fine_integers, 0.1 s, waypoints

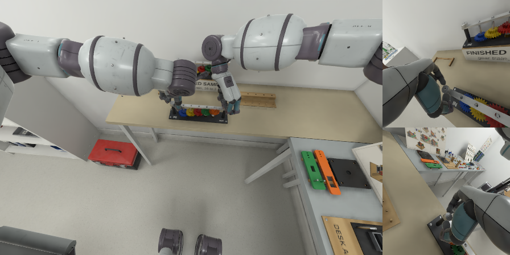R 648 -80 76, 0 0 -100, -85 -53 0, 15, tips 24 33 133, 26 83 136, 9 54 93. L 631 167 78, 0 0 -100, -60 -80 0, 15, tips 24 -33 133, 26 -83 135, 9 -54 93. Base. Camera 205 11 577, 53 8 -84, 15 -99 0
64769,-7970,7598,-27495,15165,2,1494,2399,3324,13320,2589,8286,13557,864,5431,9255,63149,16669,7805,29781,-9994,55,1512,2411,-3307,13292,2585,-8283,13513,880,-5434,9280,0,0,0

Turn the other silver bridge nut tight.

64740,-7993,7541,-27373,15369,-21,1295,2399,3524,13320,2589,7986,13557,865,5441,9170,63145,16671,7812,29727,-10196,53,1320,2411,-3507,13292,2585,-7983,13513,881,-5446,9202,14,-10,0
